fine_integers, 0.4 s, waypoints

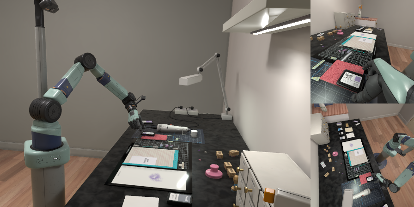R -33 568 48, 31 43 -85, 83 -55 2, 55, tips 15 -1 125, 15 94 126, 6 44 74, -10 40 66, -22 39 60. Camera 1474 -85 551, -88 43 -20, 43 90 4
-3288,56781,4804,-24689,-13354,-7202,5523,1533,-111,12456,1546,9440,12569,597,4382,7445,-976,4026,6629,-2168,3903,6002

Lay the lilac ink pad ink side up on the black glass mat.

-2901,57392,2659,-24664,-13366,-7200,4636,1535,434,12448,1550,8787,12560,583,4345,7523,-975,4045,6650,-2129,3969,6078
